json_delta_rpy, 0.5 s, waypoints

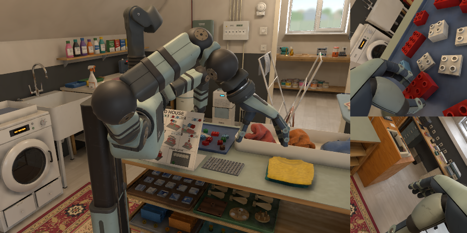R 435 -355 442, 0 0 -100, 100 0 0, 81, tips 13 -10 103, 18 89 104, 3 90 105, -11 90 102. L 160 608 30, -1 -1 -100, 84 -53 -1, 26, tips 12 -18 104, 20 -57 105, 5 -57 105, -8 -34 49. Base. Camera 311 -975 701, -12 94 -31, 99 12 -2

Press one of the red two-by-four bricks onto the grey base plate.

{"right": {"position": {"x": -0.3, "y": -0.4, "z": 0.0}}, "left": {"position": {"x": 48.8, "y": -10.5, "z": 59.3}, "rotation": {"roll": -0.1, "pitch": 0.0, "yaw": -13.8}, "grip": 0.15, "thumb": {"thumb_x": 2.1, "thumb_y": -18.0, "thumb_z": -5.1}, "index": {"index_x": -1.2, "index_y": 9.8, "index_z": -2.8}, "middle": {"middle_x": -0.3, "middle_y": 7.9, "middle_z": -2.8}, "ring": {"ring_x": 0.0, "ring_y": -1.0, "ring_z": -1.0}}, "base": {"forward": -0.1, "left": 0.0, "turn_left": 0.0}}
